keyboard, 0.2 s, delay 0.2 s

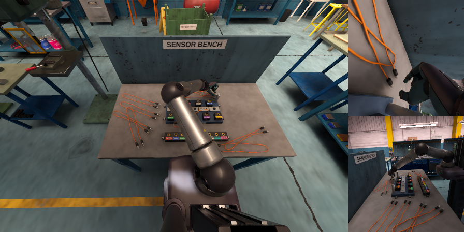R 332 700 665, 68 71 -21, 30 0 95, 11, tips 14 28 124, 15 65 125, 6 43 74, -10 40 66, -21 39 59. Base. Head 0 57. Camera 763, 0 84 54, 100 0 0

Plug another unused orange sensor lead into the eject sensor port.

-
